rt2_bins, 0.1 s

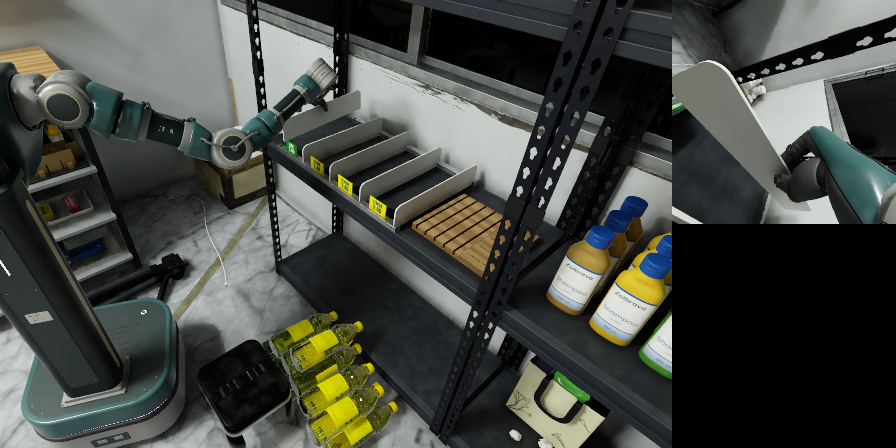R 341 -784 791, 31 -50 -81, 90 42 8, 0, tips 14 39 124, 24 52 126, 6 54 125, -10 43 56, -22 42 51. Base. Camera -889 -469 1360, 74 -22 -64, -27 -96 1

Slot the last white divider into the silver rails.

0 141 127 123 128 127 129 255 128 128 128 128 128 128 128 128 128 128 128 128 128 128 128 128 128 128
